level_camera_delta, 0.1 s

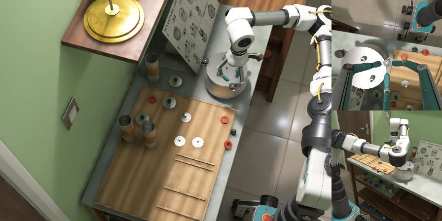R 199 1569 969, 0 100 0, -64 0 -77, 33, tips 0 -23 199, 20 11 199, -20 12 199. Base. Camera 1747, -4 88 47, 100 4 0

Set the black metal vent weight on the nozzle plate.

R500471500500500500502t500499500i500500500m499500500 B500500500
